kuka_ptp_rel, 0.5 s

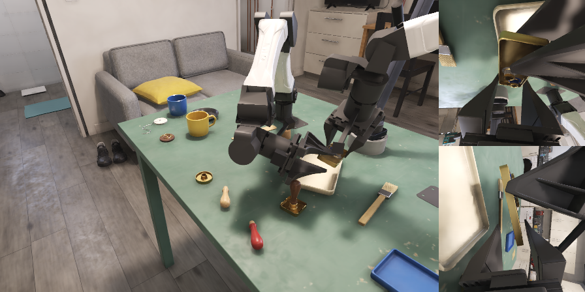R joints 39 36 95 39 16 3, 249 67 79, -57 77 -28, -27 14 95, 45. L joints 57 -7 120 59 68 -104, 194 50 83, -24 -31 -92, 32 -92 23, 45. Camera 713 426 450, -40 -76 -51, -87 49 -5

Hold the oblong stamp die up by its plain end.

R: PTP_REL {A1 0.07, A2 0.00, A3 -0.71, A4 2.23, A5 -0.19, A6 -0.31}
R: GRIP(3.5)
L: PTP_REL {A1 0.04, A2 0.01, A3 0.00, A4 0.13, A5 0.04, A6 0.16}
L: GRIP(34.6)
